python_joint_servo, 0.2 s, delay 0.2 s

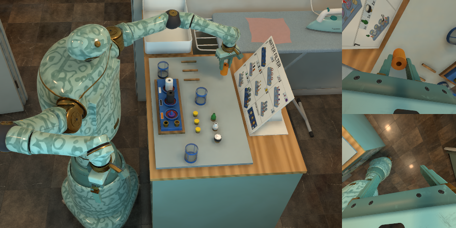R joints 27 129 -10 112 164 -109 46, 306 -456 1232, 0 0 -100, 0 -100 0, 110. L joints 99 52 -104 53 128 -98 -19, 561 496 990, 0 1 -100, -76 -65 -1, 35. Torso joints 354. Base. Camera 673 -1069 2427, -15 62 -77, 96 27 3
right.servo_j([0.469, 2.248, -0.167, 1.949, 2.856, -1.898, 0.803])
right.gripper.move(0.110)
left.servo_j([1.727, 0.901, -1.820, 0.932, 2.229, -1.705, -0.331])
left.gripper.move(0.035)
torso.move(0.354)
base.move(0.000, 0.000, 0.000)

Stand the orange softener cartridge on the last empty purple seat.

right.servo_j([0.469, 2.248, -0.166, 1.948, 2.857, -1.899, 0.802])
left.servo_j([1.914, 0.997, -1.899, 1.305, 2.278, -1.795, -0.029])
left.gripper.move(0.032)
